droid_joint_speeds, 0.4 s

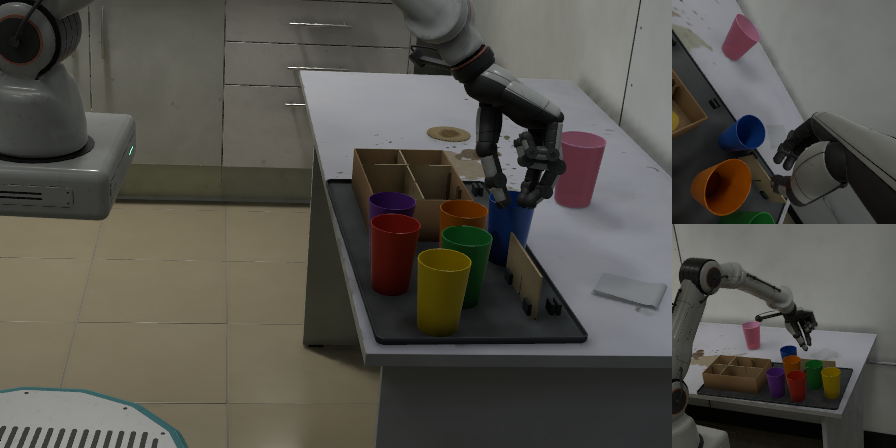R joints 8 34 90 -6 21 -36, 783 -108 150, 5 -32 -94, 96 28 -4, 18, tips 21 47 177, 34 86 178, 9 86 178, -14 57 94, -31 55 85. Torso joints 472. Camera 452 -1637 739, 4 92 -39, 100 -2 6

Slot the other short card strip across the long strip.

[0.02, 0.20, -0.08, -1.20, -0.14, 1.50, 0.87, 0.000, 0.000, 0.000, 0.000, 0.000, 0.000, 0.000, 0.000, 0.000, 0.000, 0.000, 0.000, 0.000, 0.000, 0.000, 0.000]
